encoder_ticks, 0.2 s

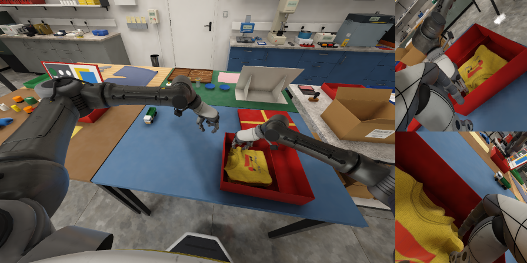R joints 47 54 -57 110 80 -53 -34, 600 -149 45, 15 -1 -99, 4 100 0, 17, tips 15 27 134, 17 74 136, 7 47 80, -11 43 71. L joints 75 52 -72 117 90 -50 -16, 573 28 183, 10 -1 -99, 4 100 0, 17, tips 15 -27 134, 17 -74 135, 6 -47 81, -11 -44 71. Torso joints 746. Base. Head 9 46. Camera 136 12 626, 69 10 -72, 15 -99 0
2579,2660,1402,3302,2953,1446,1661,17,15,27,134,17,74,136,7,47,80,-11,43,71,2899,2642,1233,3380,3072,1484,1862,17,15,-27,134,17,-74,135,6,-47,81,-11,-44,71,746,0,0,2048,2145,2569

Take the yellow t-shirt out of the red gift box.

2571,2652,1397,3291,2947,1454,1652,17,15,27,134,16,74,135,6,47,80,-11,43,71,2899,2642,1233,3380,3072,1484,1862,17,15,-27,134,16,-75,135,6,-47,81,-11,-43,72,746,0,0,2048,2144,2569
